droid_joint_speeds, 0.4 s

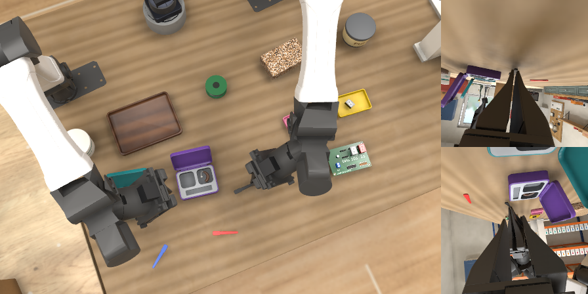R joints 2 16 102 53 41 -79, 422 -190 960, 8 75 -65, -100 10 -2, 22. L joints 27 40 81 34 48 -55, 467 -8 899, -3 -74 -67, 100 -4 0, 4. Camera 570 -152 1817, -22 12 -97, 47 88 0

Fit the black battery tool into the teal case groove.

[0.00, 0.00, 0.00, 0.00, 0.00, -0.01, 0.71, 0.31, -0.01, -0.34, 0.11, 0.09, 0.30, 0.97]
